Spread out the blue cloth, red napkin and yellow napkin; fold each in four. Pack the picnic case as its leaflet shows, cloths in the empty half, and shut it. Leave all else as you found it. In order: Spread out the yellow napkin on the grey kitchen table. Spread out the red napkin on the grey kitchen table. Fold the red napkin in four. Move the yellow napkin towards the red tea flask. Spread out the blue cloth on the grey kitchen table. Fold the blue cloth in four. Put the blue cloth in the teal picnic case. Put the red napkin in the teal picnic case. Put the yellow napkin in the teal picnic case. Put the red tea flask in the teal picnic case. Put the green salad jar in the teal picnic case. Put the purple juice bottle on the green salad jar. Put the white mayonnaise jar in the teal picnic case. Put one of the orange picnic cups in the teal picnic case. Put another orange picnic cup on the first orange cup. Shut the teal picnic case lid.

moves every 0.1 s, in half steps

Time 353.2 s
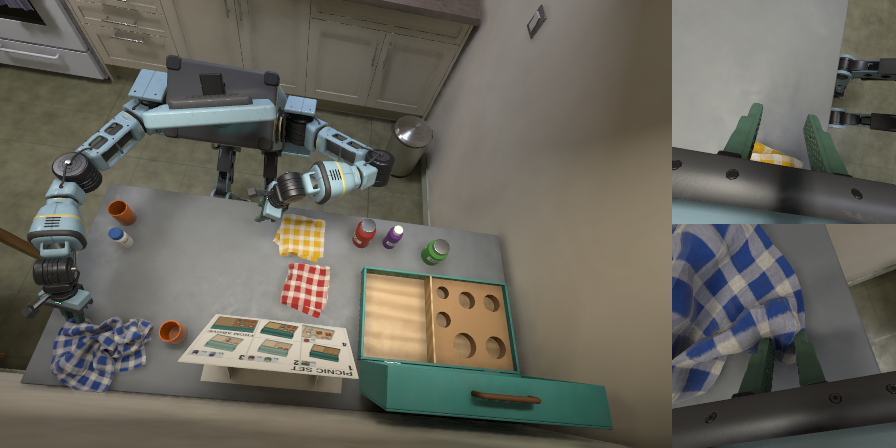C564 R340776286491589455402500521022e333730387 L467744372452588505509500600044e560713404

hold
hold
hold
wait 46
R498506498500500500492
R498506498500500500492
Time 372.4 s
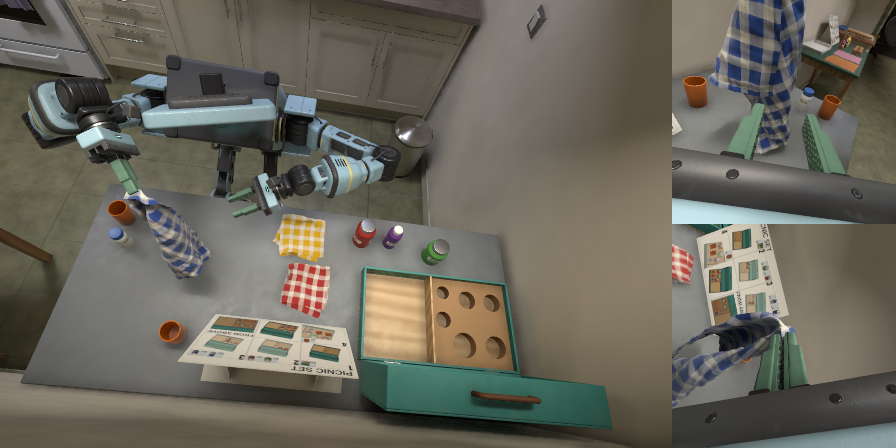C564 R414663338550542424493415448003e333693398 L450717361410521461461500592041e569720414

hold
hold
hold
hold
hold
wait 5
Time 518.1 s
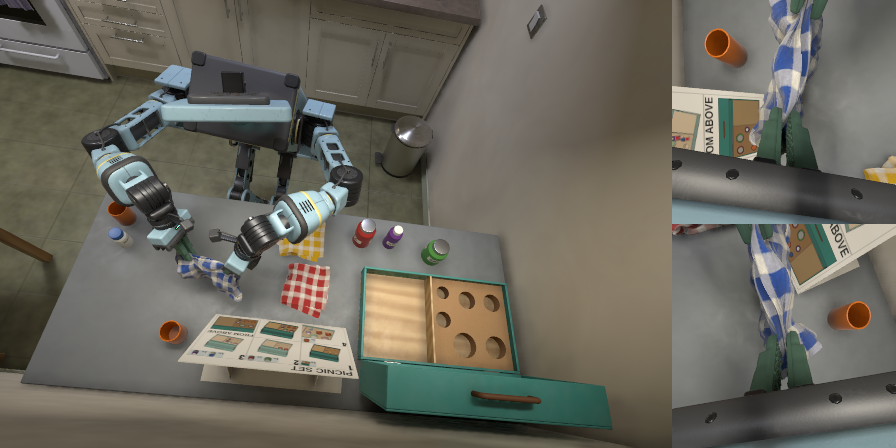C564 R429728325529587461471469409008e361710397 L454727317454587485528531591007e532701377

B504527509
B505529509
B505531510
B505532510
B505534511
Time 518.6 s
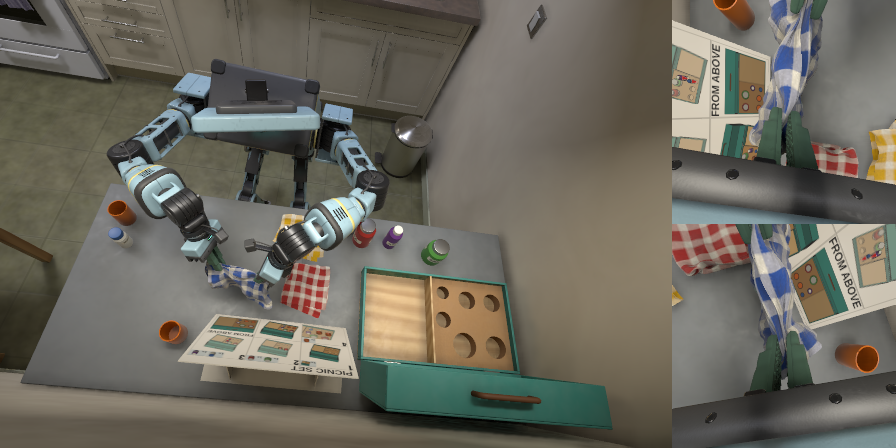C564 R451728319531587462475469408008e379710388 L476727312455587483525531592007e551701374

B505536511
B505537512
B506538512
B506539512
B506540512
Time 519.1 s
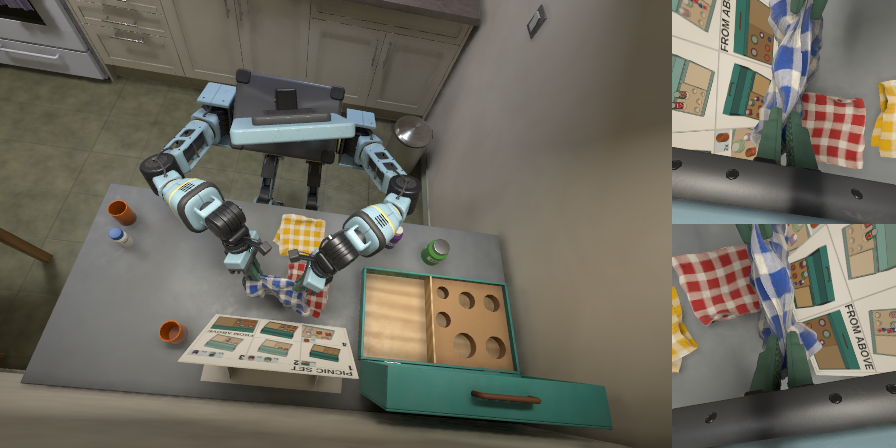C564 R478728313532587464479469407008e403710379 L504727307455587481521531593007e575701373

B506540513
B506540513
B506541513
B506541512
B506540512
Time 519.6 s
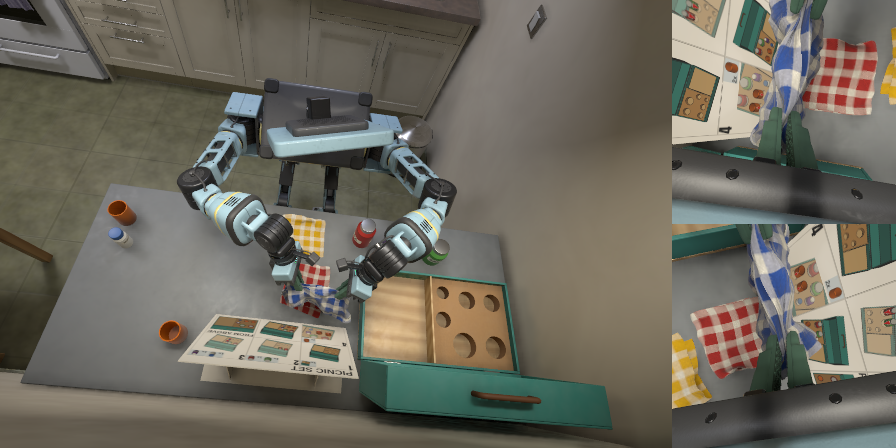C564 R507728308534587465483469406008e429710370 L533727303456587479516531594007e601701372

B506539512
B505538512
B505537512
B505536512
B505534511
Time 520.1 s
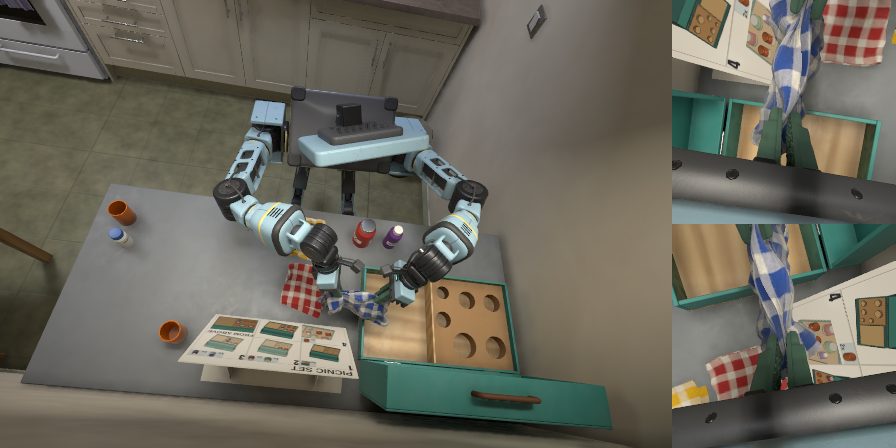C564 R535728305535587467487469406008e454710363 L561727301457587477512531594007e626701373

B505533510
B505531510
B505529509
B504527509
B504525508
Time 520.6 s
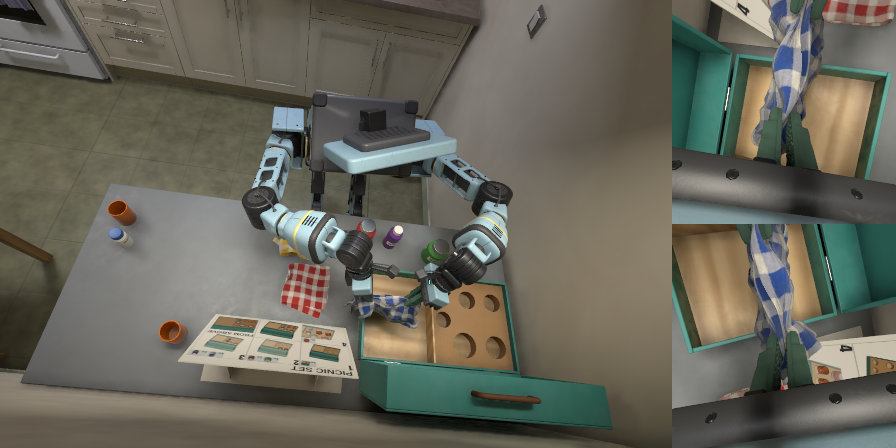C564 R556728302537587468491469405008e474710358 L582727300458587476509531595007e645701374

B503522507
B503520506
B503517505
B502514504
B502511504
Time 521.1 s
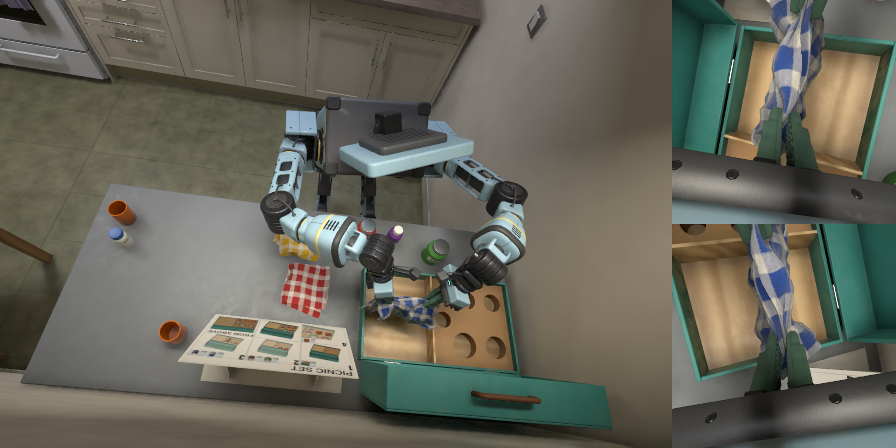C564 R569728302537587469493469405008e486710356 L595727300459587475507531595007e657701375

B501509503
B501506502
hold
hold
hold
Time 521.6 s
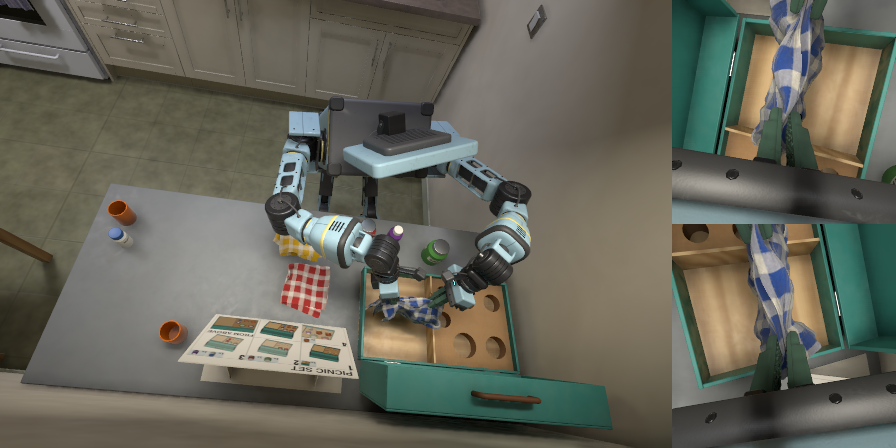C564 R571728302537587469493469405008e490710355 L598727300459587475507531595007e661701376

hold
hold
R500500500 L500500500
hold
hold
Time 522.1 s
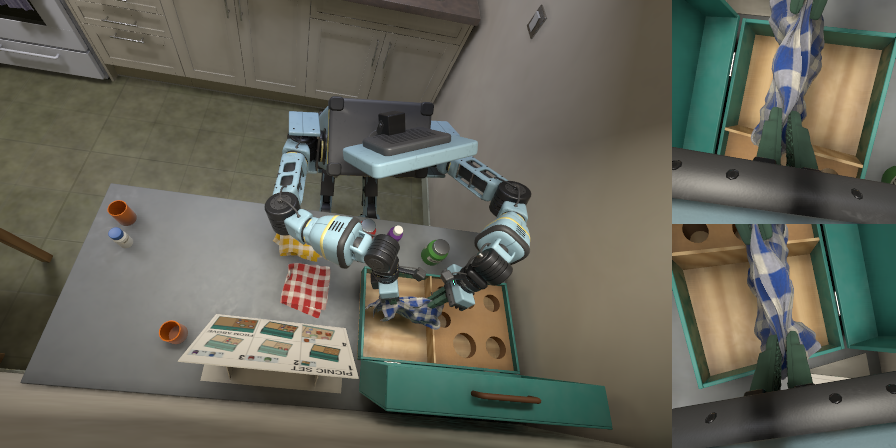C564 R572728302537587469493469405008e490710355 L598727300459587474506531595007e661701375

hold
hold
hold
hold
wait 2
R500500498 L502500498
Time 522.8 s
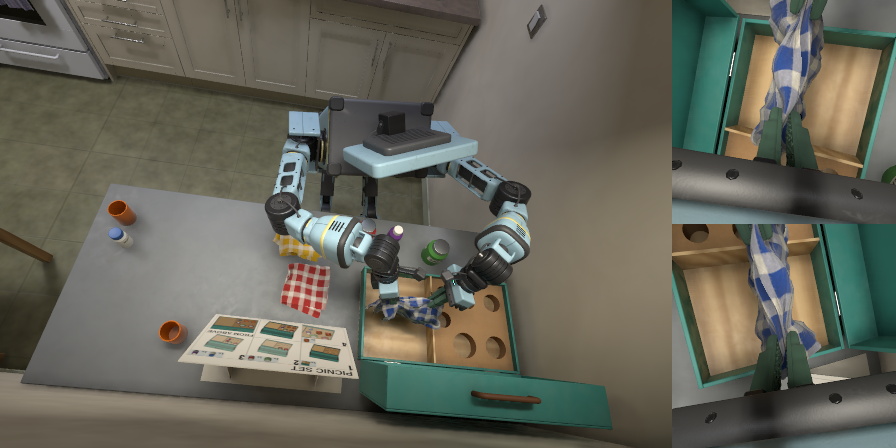C564 R572728302537587469493469405008e490710355 L598727300459587474507531595007e661701375

R499502494 L501502494
R498506488498500500500 L500506490498500500500
R499508484496500501500 L499508484496500501500
R498510478496500501500 L500510478496500501500
R497512474494500501500 L501512473496500499500
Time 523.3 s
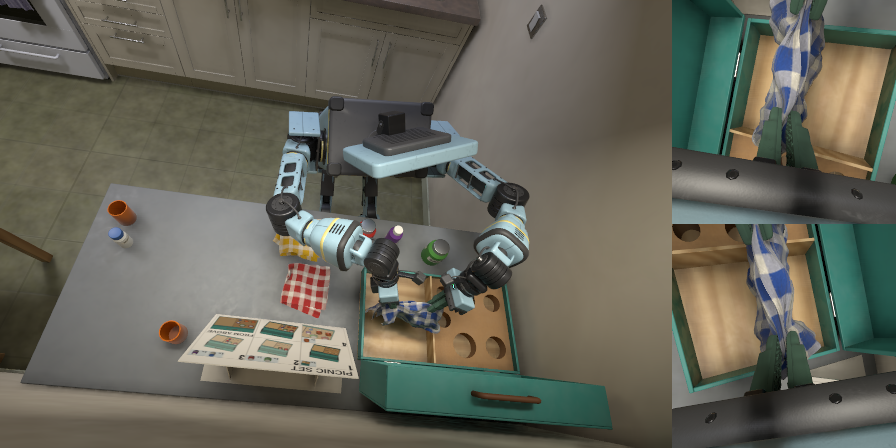C564 R571729298537587467493467406008e491711355 L597728296458587473507533594007e659703374

R496516468494500501500 L500516467494500499500
R497516464494500501500 L499516464492500500500
R496516460492500501500 L501516461492500500500
R496516460492500501500 L501518461492500500500
R497520462492500501500 L499520462494498501500
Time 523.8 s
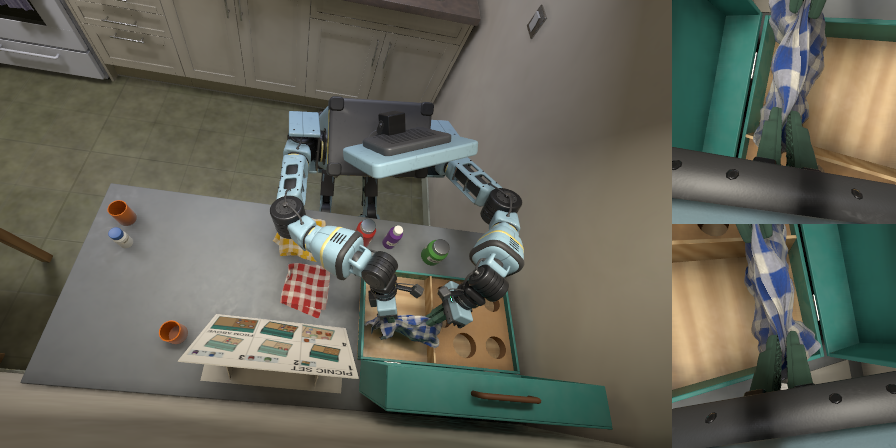C564 R571734289537585462494462408008e493713354 L597733287458585468507538592007e654706371

R495522464494500501500 L499522464494498501500
R496524466494500501500 L500524465494500499500
R496526468494500501500 L500526469494500499500
R497530474 L501528475494500499500
R497530484496500501500 L501530484
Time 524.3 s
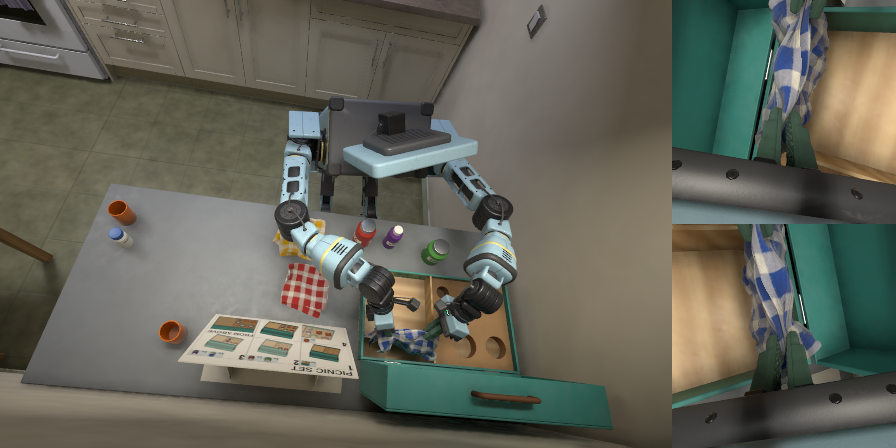C564 R570741280536584459494458410008e496717353 L596739278458583464507543590007e650711367

R497530496 L501534496498500500500
R497534507 L501534508
R499534516 L503534518
R500534522 L504534524
R501534526504502499500 L503534528504500499500
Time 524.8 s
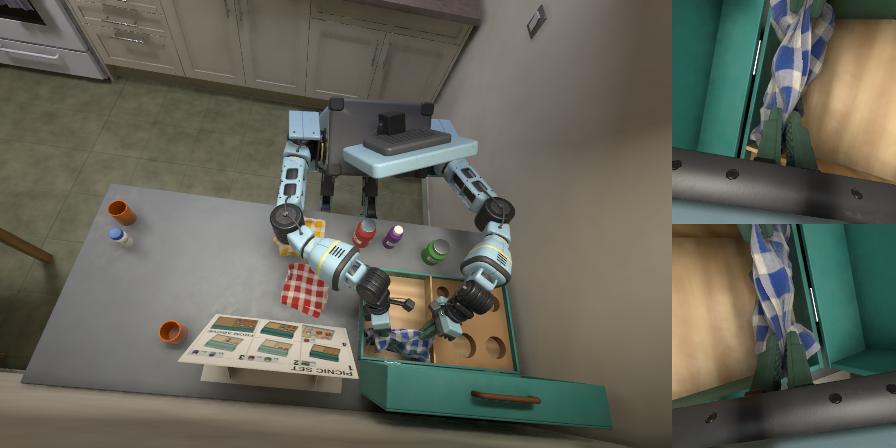C564 R571749282536583457494456410008e492722352 L597748280458583463507544590007e655715368

R501532528508502499500 L504532530508500499500
R500530531510500500500 L504532532512500500500e520500510
R500532533512500500500 L502532534512500500500
R500532533512500500500 L502530534512500498500
R500530535512500500500 L505530536512500498500
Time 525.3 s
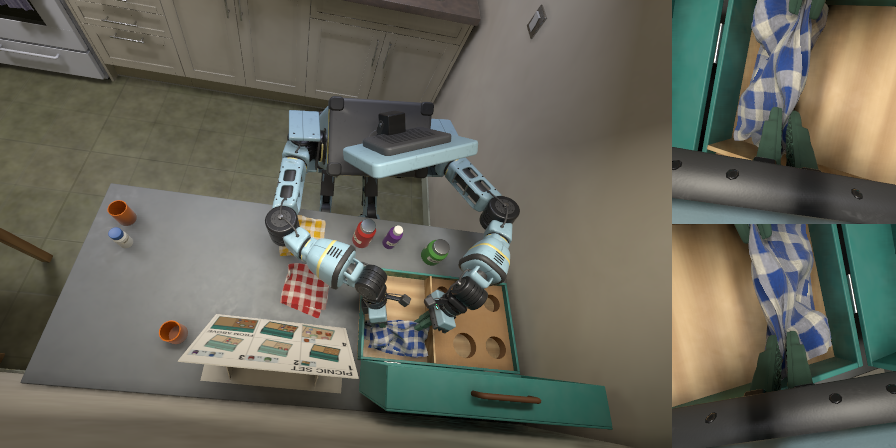C564 R571758290537586465493465407008e488726352 L597757288459586471507535593007e660716370

R500530535512500500500 L505530536512500500500
R500530535514500499500 L503530536514498499500
R501528536516500499500 L503530536518500499500
R501528536518500499500 L503528538520500498500
R503528536520500498500 L505526538520500498500
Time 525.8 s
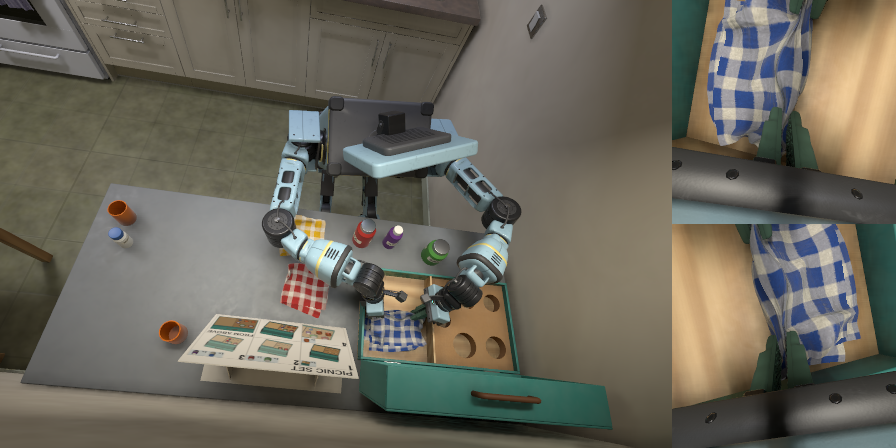C564 R572766300538590477493478403008e486730352 L598765298459590483507522597007e663718371

R503526536520500498500 L505526536518500499500
R500522533518500499500 L504524534516500499500
R499518529516500501500 L502520530516500499500
R500514522512500500500 L503514524514500499500
R501512518510500500500 L503510518510500498500
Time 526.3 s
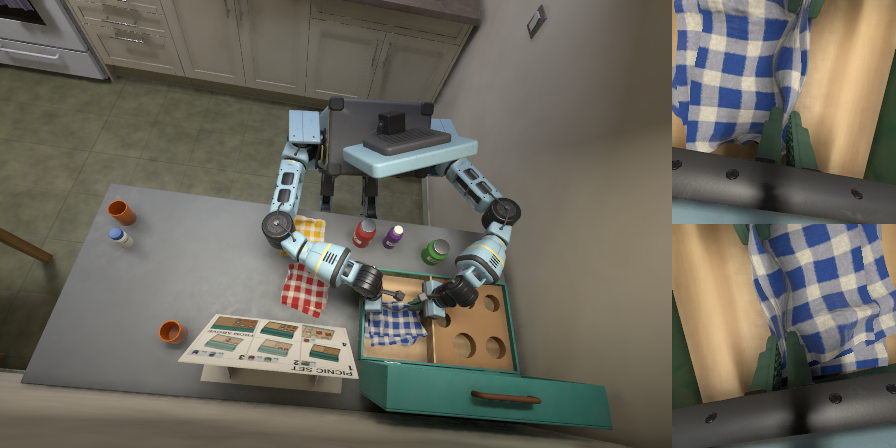C564 R572771308539592490493493401008e486734352 L599770306460592496507507599007e664720371

R500508512508500500500 L502506512508500499500
R500504508 L501502508
L500500502502500500500
L500500500
hold
hold
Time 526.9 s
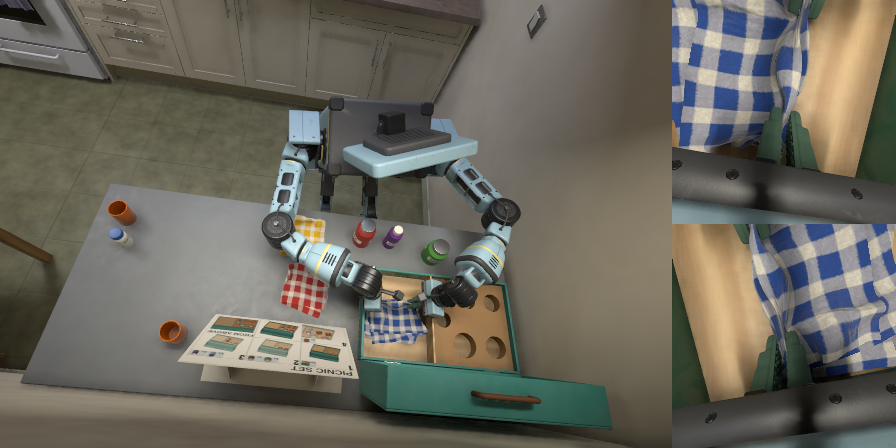C564 R572773309539592494493496400007e486735352 L599771308461592499507504600007e664721371

R500504502502500500500 L500504502502500500500
R499508504504500499500 L501508504504500499500
R498508502 L502508502
L502504502
hold
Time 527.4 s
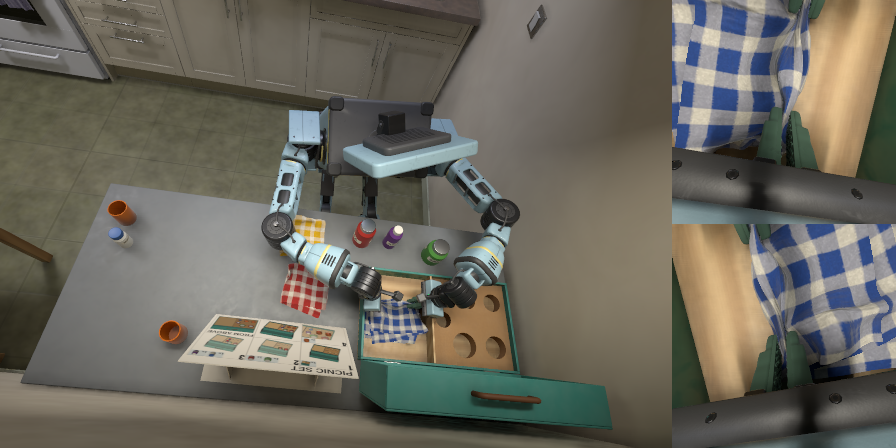C564 R572774310539592495493498400007e486735352 L599773308461592501507502600007e664721371

hold
R499502504502500502506 L500502502502500500507
R500502508502500502513 L501502506502500500514
R501502508 L501500508500500500500
R501500508500500500507 L501500508500500500507
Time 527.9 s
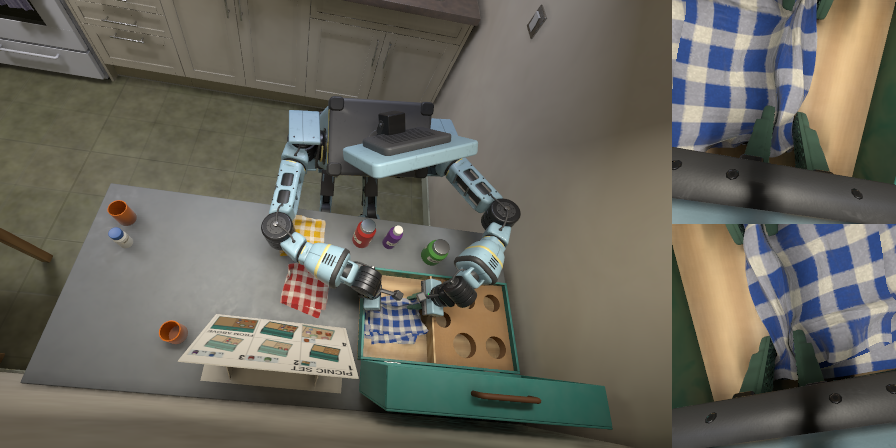C564 R572774311539592496493499400021e485735352 L599773309461592501507502600021e665721372

R501500508 L500500508
R501500508500500500507 L500500508500500500507
R501502508 L500500508
R501502508500500500507 L501500508500500500507
R500500508 L501500508
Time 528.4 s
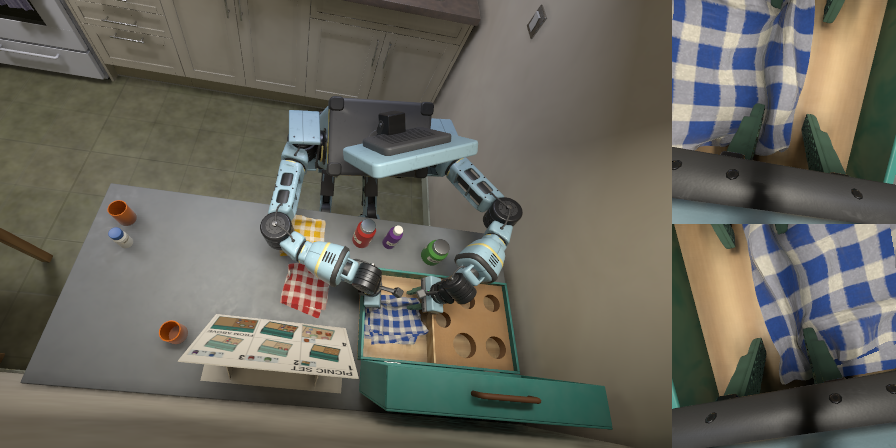C564 R573774313539592496493498400042e485735352 L599773311461592501507502600042e666721373

R500500508500500500507 L501500508500500500507
R501500508 L500500508
R501500508500500500507 L500500508500500500507
R500500508 L500500508
R500502508 L500500508
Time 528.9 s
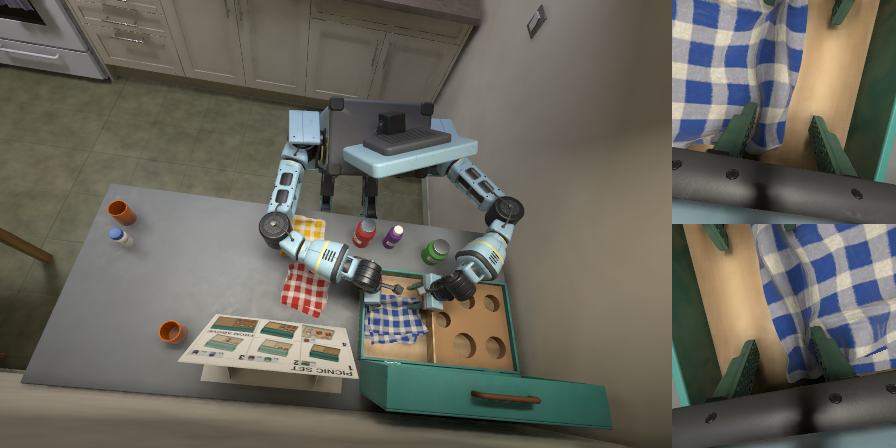C564 R573774315539592495493498400056e483736353 L599773313461592501507502600056e668721374

R501502508 L500500508e505492505
R501500508 L501500508
hold
hold
hold
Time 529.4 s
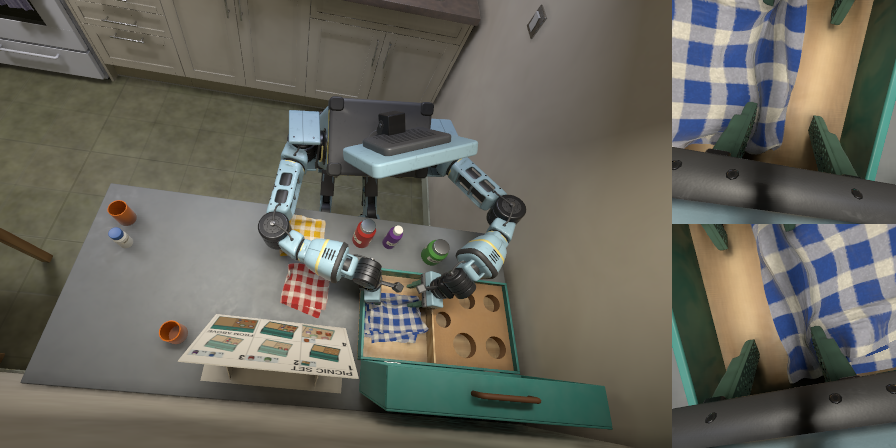C564 R573774317539592495493498400056e483736353 L599773315461592501507502600056e669720375

R500492500 L500492500
R500484500500500500494 L500484498500500500494
R499476496 L499476496
R500472492500500500484 L499474494500500500485
R500472490502500500500 L500472490502500500500
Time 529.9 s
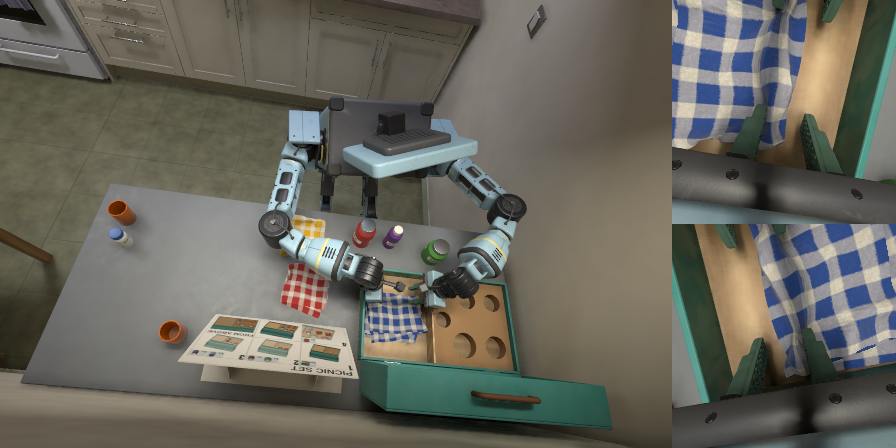C564 R573768316539592496493498400038e484733352 L599767314461592501507502600037e668718374

R500474488502500500492 L499474486502500500493
R499478486502500500500 L497478486502500500500
R500484488 L498484488
R499492494 L501492494
hold
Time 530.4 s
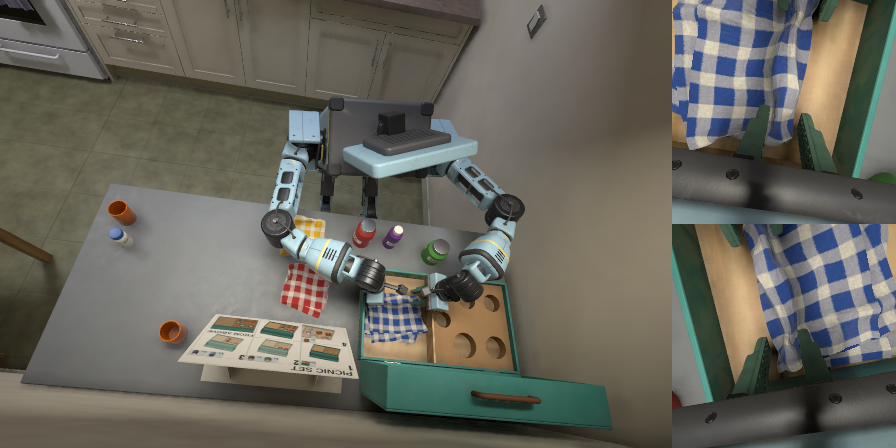C564 R573764313539592497493500400029e486731352 L599763311461592502507500600030e665717373

L500500500
hold
R500500500
hold
R500504500 L500504500
R500512498e498498500 L500510498
R499520496500500500497 L501520496500500500496
R499524494498500500500 L501526494498500500500
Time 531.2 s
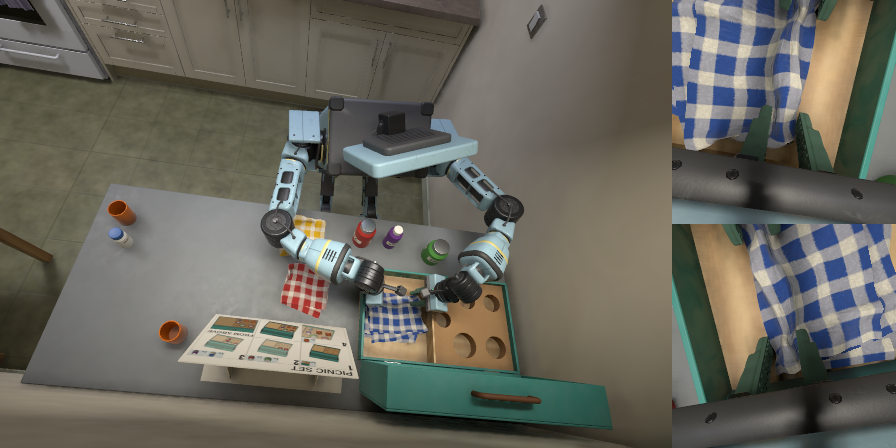C564 R572767313539592497493499400026e485731352 L599766311461592502507500600026e665717373

R501528494 L499528496
R501528496 L500528498
R500526498 L500526498
R500522500 L500522498
R500516500 L500514500
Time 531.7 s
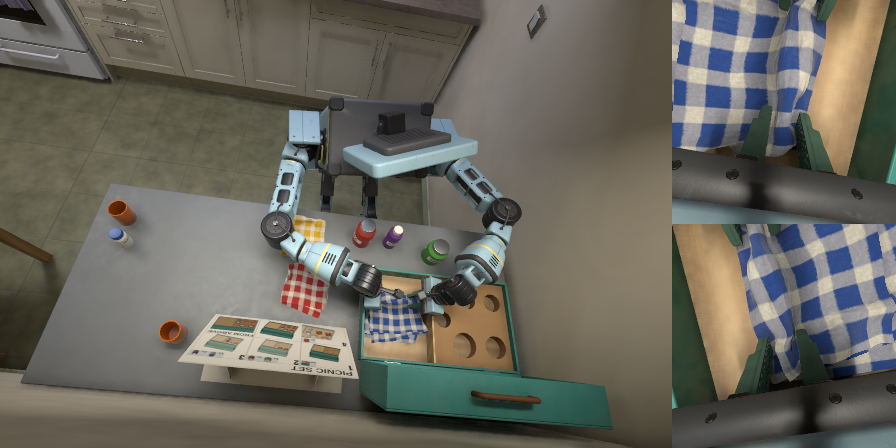C564 R573774312539592496493499400027e485734352 L599773310461592502507501600026e665721372

R500508500498500500497
R500504500500500500509
L500502500
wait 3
L500504500
hold
hold
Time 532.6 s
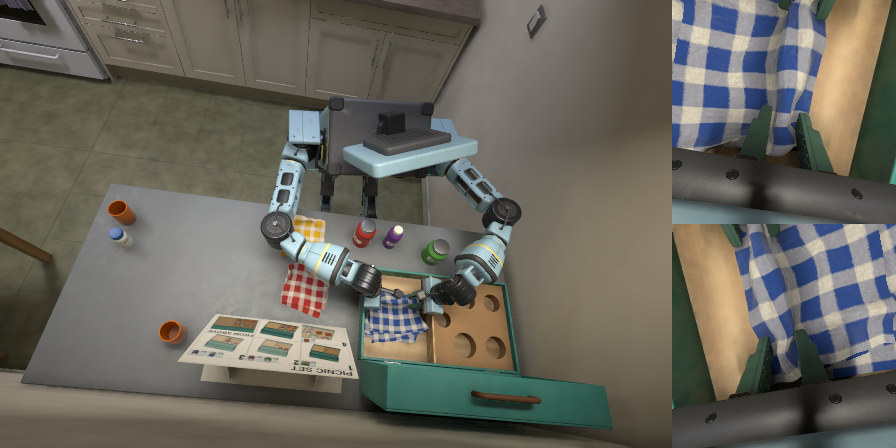C564 R573774312539592496493498400025e485735352 L599773310461592501507502600026e665721372

R501504504500500500506 L500504502500500500506
R499504506500500500512 L501504506500500500512
R499504506 L501504508
R499504506500500502506 L501504506500500500506
R501502508 L501504506
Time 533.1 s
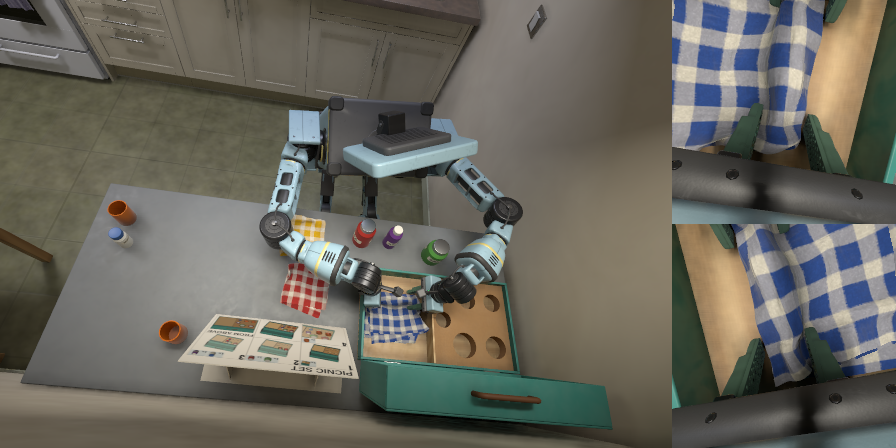C564 R573774314539592495493498400044e484735352 L599773312461592501507502600044e667721373

R501502506500500500506 L499504506500500500506
R501502506 L500504508
R499502506502500500506 L500504508502500500506
R500502508 L500504508
R499502506 L501504508
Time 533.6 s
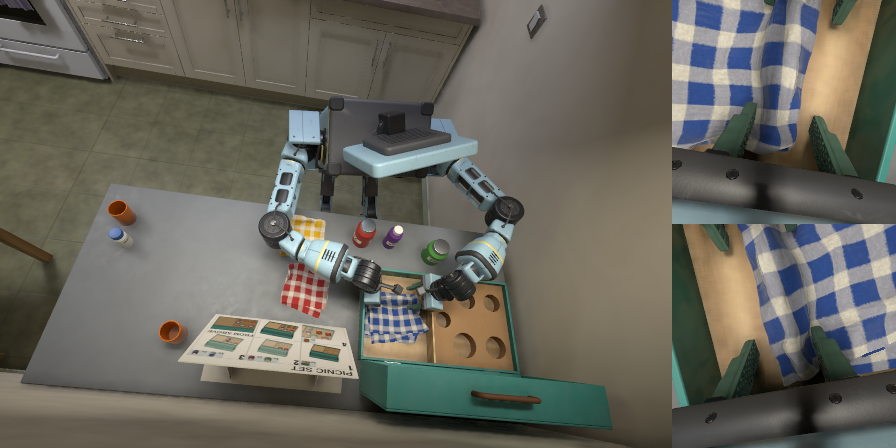C564 R573774315539592495493498400056e483735353 L599773313461592501507502600056e668721374

R501502504
R501502504 L501504504e500492502
hold
R500502500500500500503
hold
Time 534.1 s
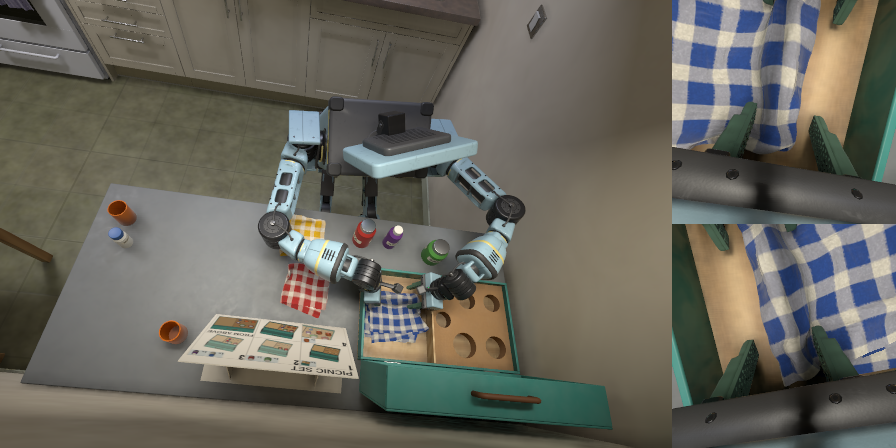C564 R573774316539592495493498400059e483735353 L599773314461592501507502600056e669720374

hold
R500502500
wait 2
R500492500 L500492502
R500478498500500502497 L500480500
R500460500 L498462500
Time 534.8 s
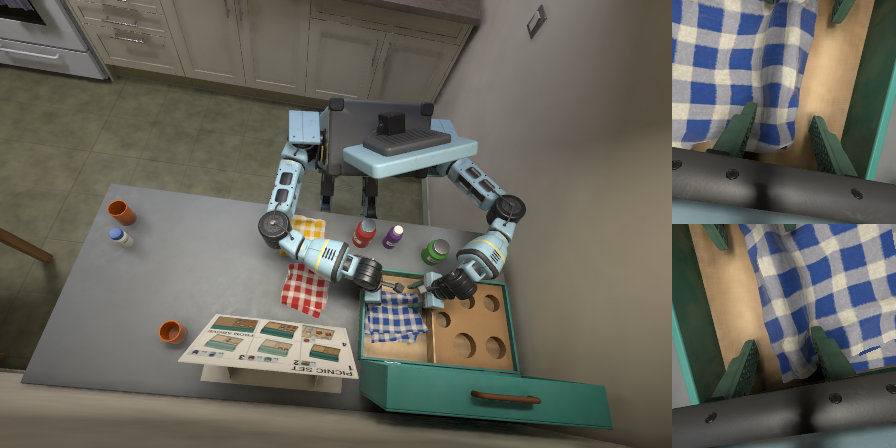C564 R573771316538592495493498400056e483734353 L599770314461592501507502600056e668719374

R500450502 L498448502
R499444506500500498500 L499442504498500500500
R500444508 L500444508
R496446511498500500500 L496444511498500500500
R494446513 L494446513
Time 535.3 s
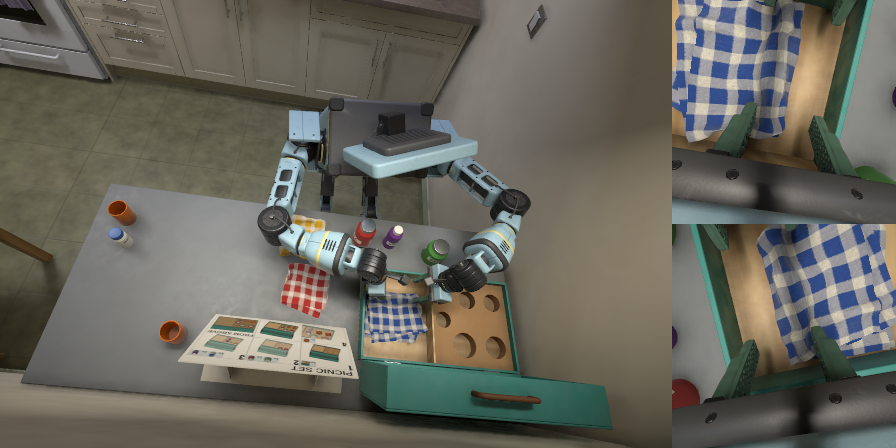C564 R572756318539592494493497400056e484727353 L599755316461592500507503600056e669713376

R492446514 L492446514
R490448514 L490448512
R492460510 L490460510e493472505
R493472507 L493472507e495478505
R497486505 L496486503e498492502
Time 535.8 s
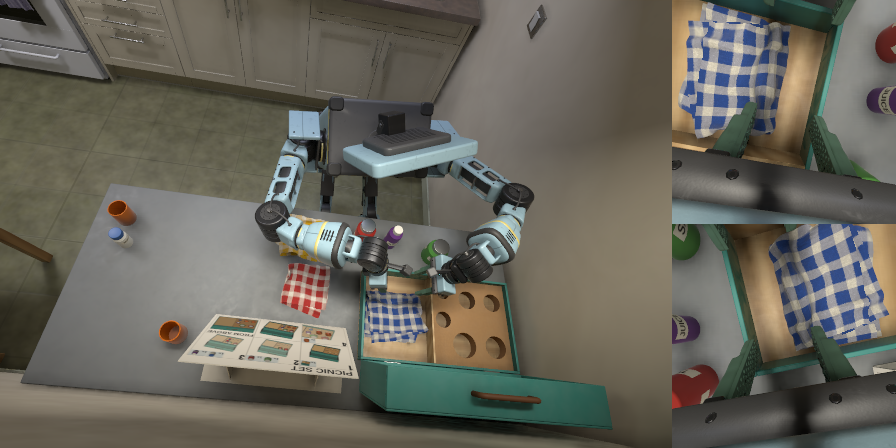C564 R570746321539592494493497400056e482721354 L597745319461592500507503600056e668707377

hold
hold
hold
R494498501 L492498501
R484496503500500498500 L482496503
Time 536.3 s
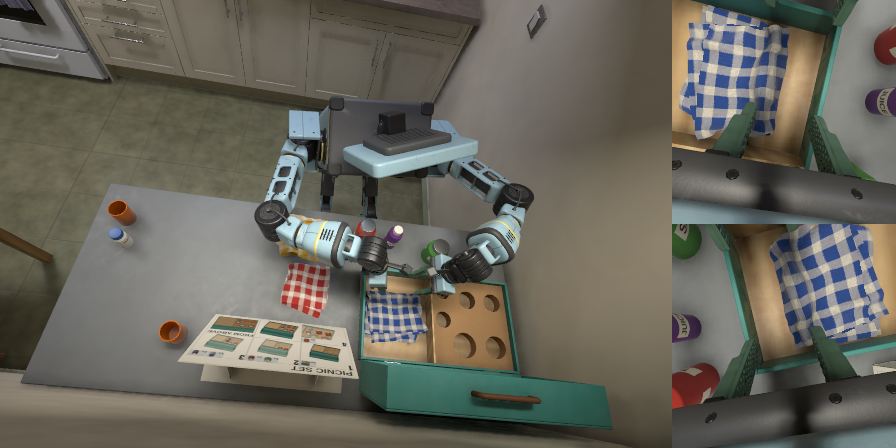C564 R569745321539592494493497400056e482721354 L596744319461592500507503600056e667707377

R469494506499500496500 L465492507498500502500
R455492509499500496497 L449490510499502504497
R445488510499500496500 L437490512501502504500
R439488512501500496500 L431490513501500504500
R437494512501498496500 L431492513501498506500
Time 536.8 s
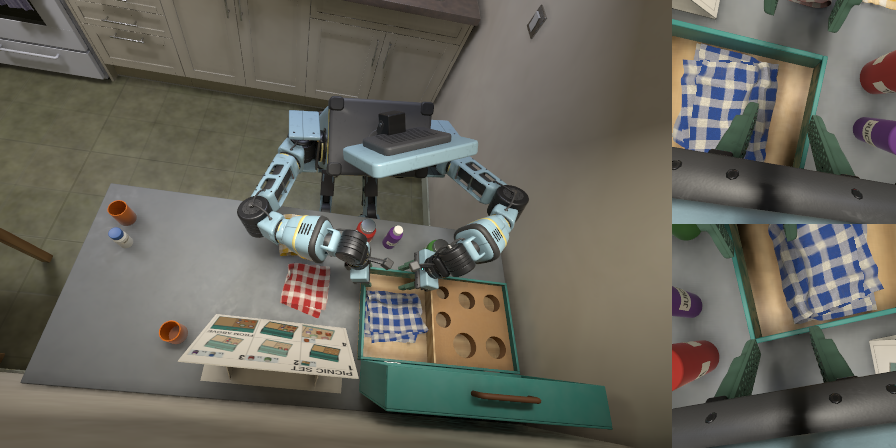C564 R556743324542590494493497400053e470722357 L581742322458591500507503600053e661705374

R439498512499498496500e439506524 L431496513499500506500e467488488
R439504514499498496500 L431504513499500504500
R439508514 L433508513500498502497
R439512512502498498497 L433514513501498504497
R439514512502498498497 L433514513
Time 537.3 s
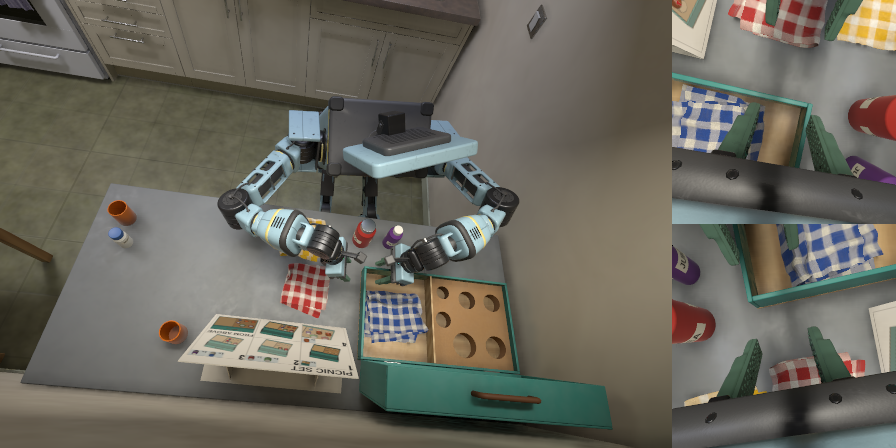C564 R540745327545589494494496400050e454725364 L562744326454589500506503600050e651704370

R439516512 L434516515500498502500
R437516512500498498500 L432514515500498502500
R439514512499498496500 L433516513501498504500
R439514514 L433514513
R443514513502498498500 L437514514498498502500e456496492
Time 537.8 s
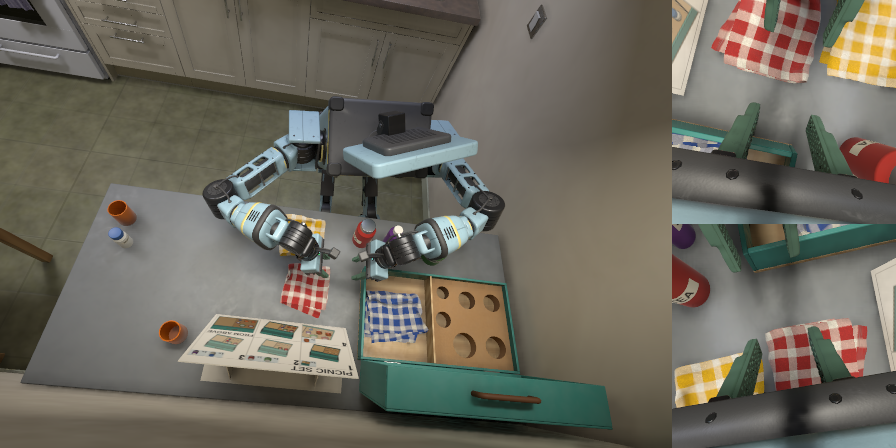C564 R523749331547588494495496400050e441730374 L544748330453588499504503600050e640705366

R449514510 L445512512498498502500e465494497
R465510507 L461508507
R478506504 L476504504500500502500
R490502502 L490504502
hold
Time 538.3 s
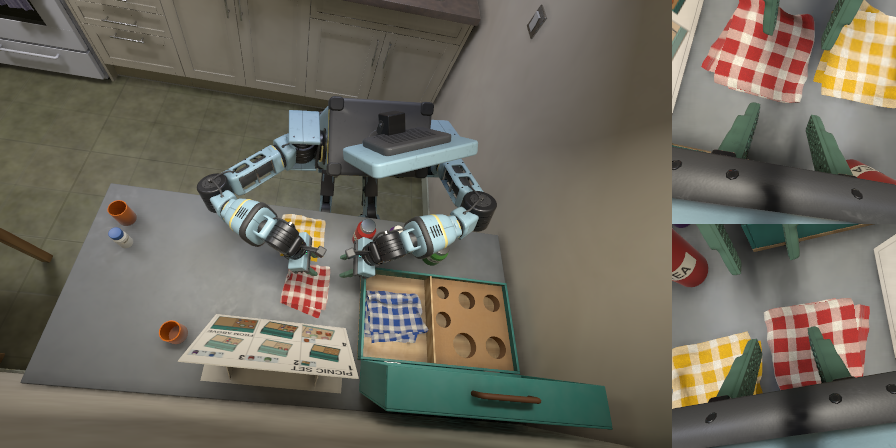C564 R516750332548588495496497400050e435732380 L537749331452587499504503600050e633704365

hold
R488510502500498500500 L488508502
R476520503 L474520505
R464530505 L463530507500498500500
R458534506 L458534506
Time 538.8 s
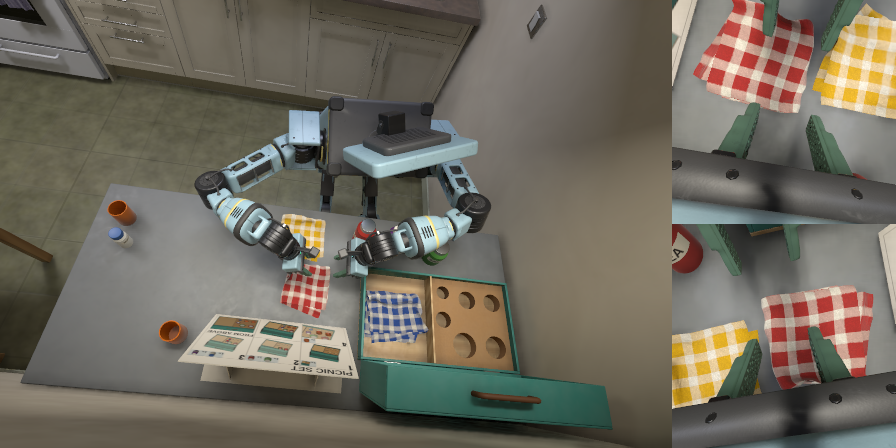C564 R511755333548588496497497400050e432734383 L531754332451587499503503600050e629706365

R454534507500498500500 L456534506
R456534506e475504537 L458534506
R462530505 L463530507500498500500
R471524506 L471524506
R482514503 L484514503
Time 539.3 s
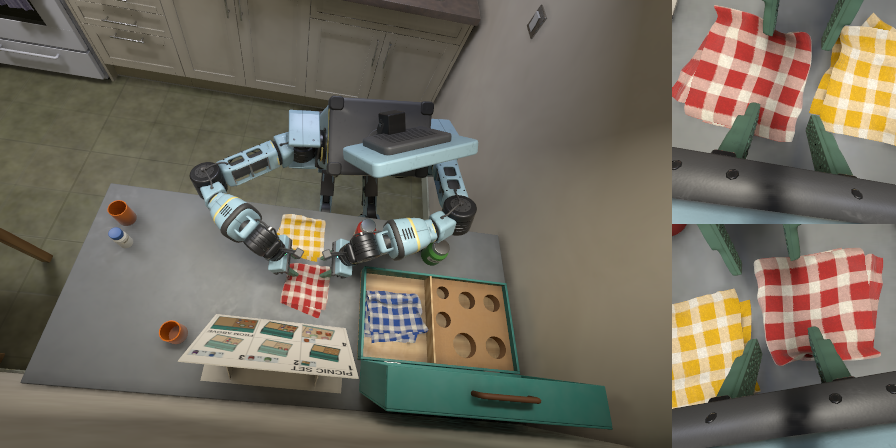C564 R501763334548588496498497400050e426735392 L521762334452588498502503600050e620709363

hold
hold
L500498500
R500502500 L498500500
R500510502500502500500 L498510502500502500500
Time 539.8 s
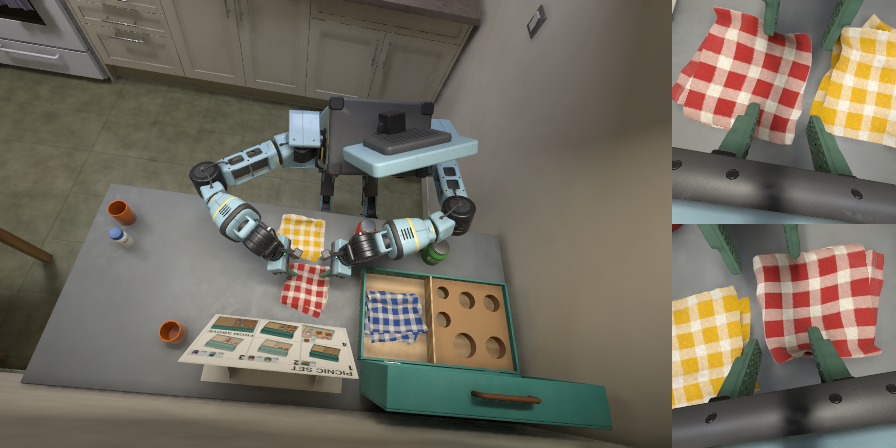C564 R501763334548588496498497400050e426736393 L521762334451587498502503600050e619710363

R499520506500504500500 L501522504500504500500
R500530508500506500500 L501530504500506500500
R500536508500506500500 L499536504500506500500
R499540506 L498538502
R498538502 L498538502
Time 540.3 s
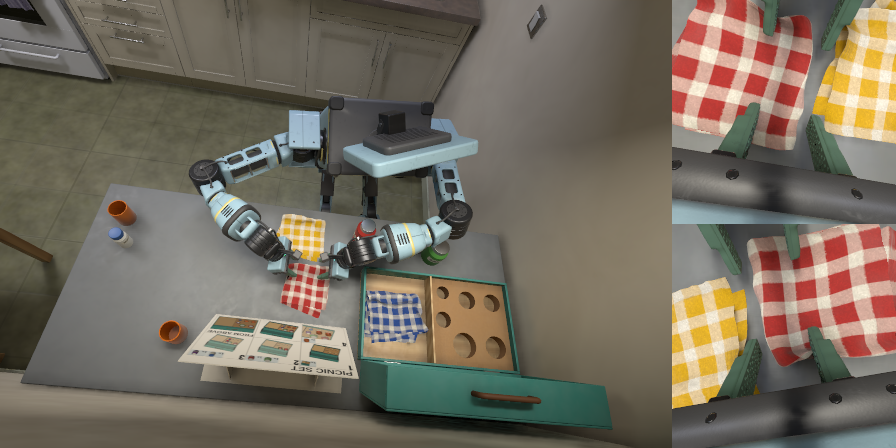C564 R501772336548588494494497400050e424738396 L521771334451587500506503600050e619714362

R500534500 L500532500
R500526500 L500526500
R500514500 L500514500
hold
hold
hold
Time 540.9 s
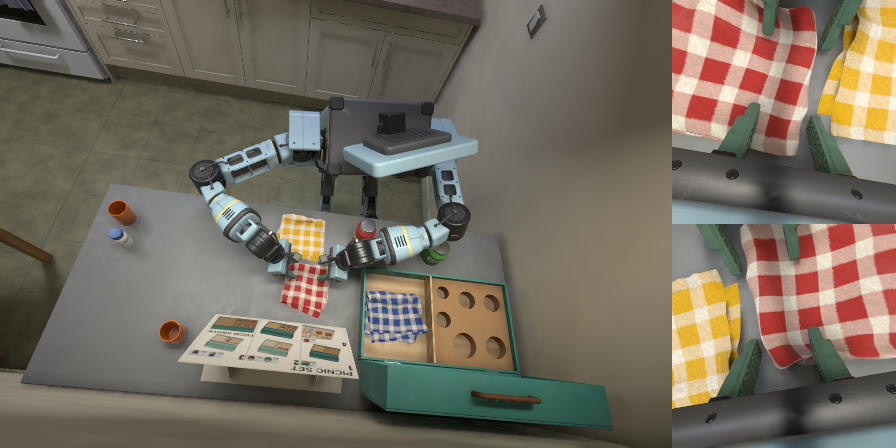C564 R501776336548587494494497400050e424739397 L521775335451587500506503600050e619717362

R500504500 L500504500
R500506500 L500506500
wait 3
L500506500
R498506500
hold
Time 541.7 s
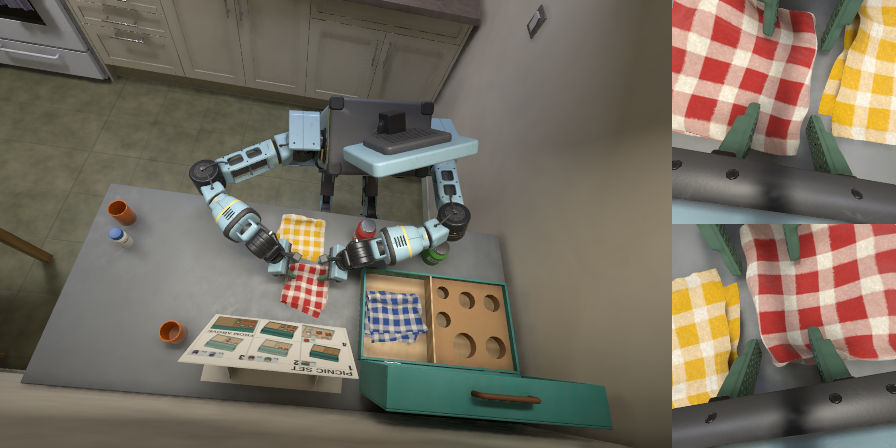C564 R501777336548587494494496400050e424739397 L521776335451587499506504600050e619717361

hold
R500506500
hold
R500506500502500500495 L502506500502500500495
R500506498 L502506498
R499506494502500500490 L499506496502500500495
R499506494 L499506494
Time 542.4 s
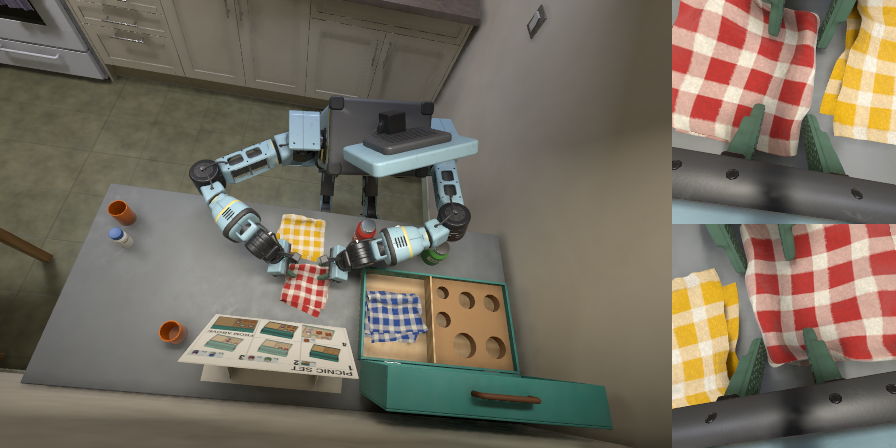C564 R500777335549587494494496400039e424739397 L521776334451587500506504600040e619718361

R499506494502500502495 L499506494502500498495
R501506494 L499506494
R501506494500500502496 L499506494500500500495
R500506492 L500506492
R499506494502500500494 L501506494502500500495
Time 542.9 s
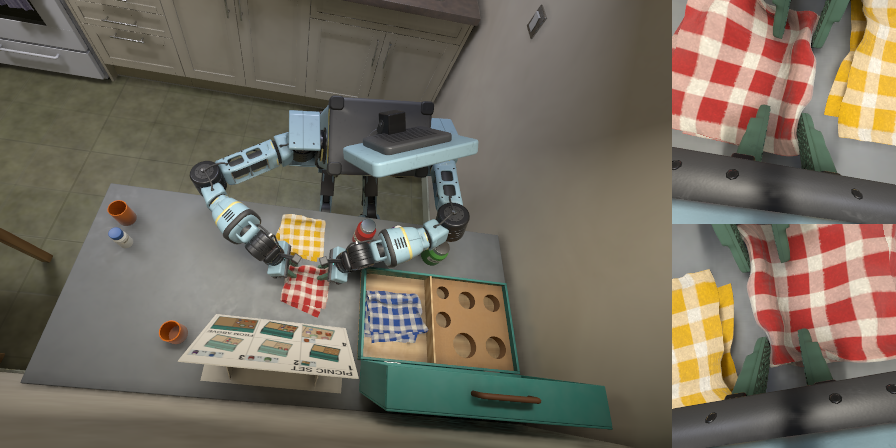C564 R500777334548588493494496400030e424740396 L521776333451587499506504600030e619718361

R499506492 L501508494
R501508494502500500495 L499508494502500498495
R501508494 L500508492
R499508494500500502495 L500508492500500500494
R500508492 L500508492
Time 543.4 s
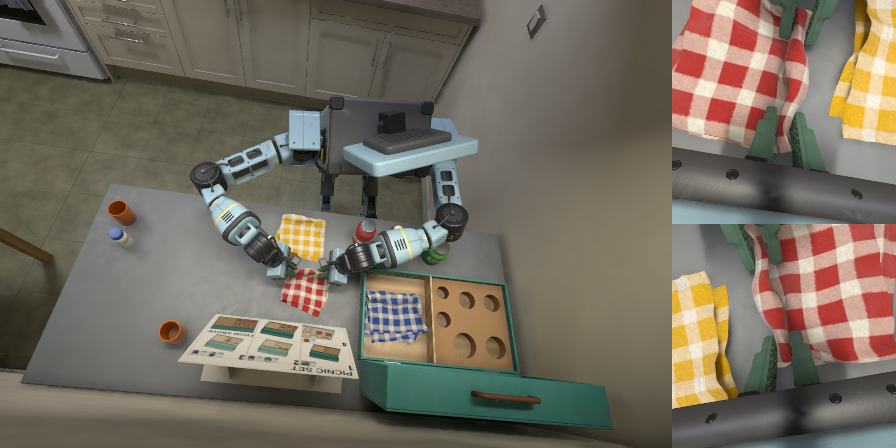C564 R500777332548587494494496400015e425740395 L521776331451587500506504600016e618719361

R500508492502500502492 L500508492500500498492
R499508492502500500492 L500508492502500498492
R499508492500500500494 L500508490502500498495
R499508492500500500494 L500508490500500500495
R499508492 L500508492
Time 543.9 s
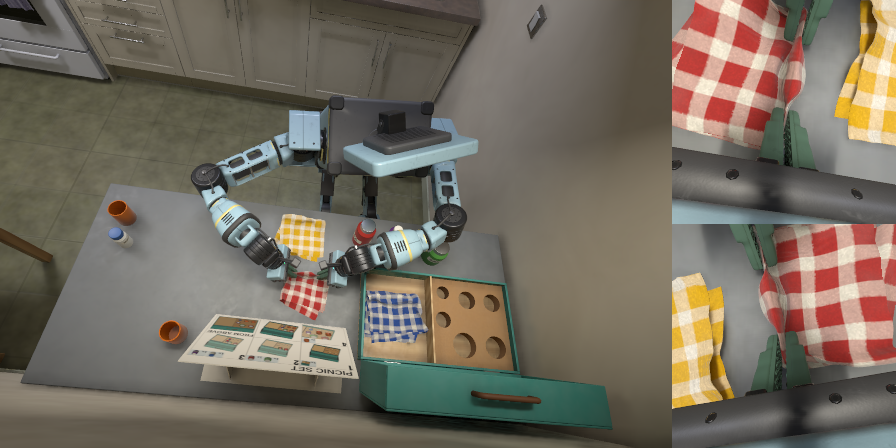C564 R500776331549587494494496400006e426740394 L521776330451587500506504600004e617720361

R499508494 L501508494
R499508494 L501508494
L501508496502500498490
hold
L500508498500500498500
